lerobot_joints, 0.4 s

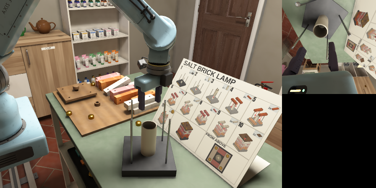R joints 34 32 4 102 -17 54 37, 493 -265 225, 0 0 -100, 99 16 0, 58. Torso joints 574. Base. Camera 119 -720 544, 51 73 -46, 83 -56 2
{"j1.pos": 34.2, "j2.pos": 31.5, "j3.pos": 3.6, "j4.pos": 101.7, "j5.pos": -16.8, "j6.pos": 54.4, "j7.pos": 36.8, "grip.pos": 81, "t1.pos": 573.9, "forward.pos": 0.0, "left.pos": 0.0, "turn_left.pos": 0.0}

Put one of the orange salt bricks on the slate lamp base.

{"j1.pos": 29.5, "j2.pos": 28.8, "j3.pos": 5.4, "j4.pos": 107.3, "j5.pos": -17.0, "j6.pos": 51.1, "j7.pos": 37.5, "grip.pos": 16, "t1.pos": 573.9, "forward.pos": 0.0, "left.pos": 0.0, "turn_left.pos": 0.0}
